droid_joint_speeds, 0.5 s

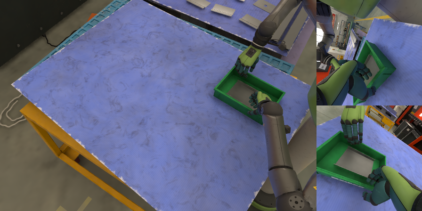R joints 69 84 -77 140 -100 58 -165, 337 -235 996, -15 -5 -99, 71 69 -15, 28, tips 15 25 125, 21 68 125, 4 68 125, -12 68 122, -28 70 109. L joints 78 41 -90 132 79 -45 -44, 340 -22 996, 39 -27 -88, 57 82 0, 29, tips 15 -25 124, 21 -70 125, 4 -67 126, -13 -68 121, -27 -73 110. Camera 688 665 1995, 6 -56 -83, -100 -9 -1

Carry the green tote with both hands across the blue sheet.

[-0.06, -0.02, -0.04, -0.01, -0.10, -0.04, 0.02, 0.90, 0.000, 0.017, 0.000, 0.000, -0.015, 0.000, 0.000, -0.015, 0.000, 0.000, -0.002, 0.000, 0.002, -0.005, 0.000, -0.06, 0.00, -0.04, -0.02, -0.07, 0.03, -0.02, 0.86, 0.000, -0.011, 0.000, 0.000, 0.012, 0.000, 0.000, 0.014, -0.001, 0.000, 0.015, 0.000, 0.000, 0.013, 0.000]
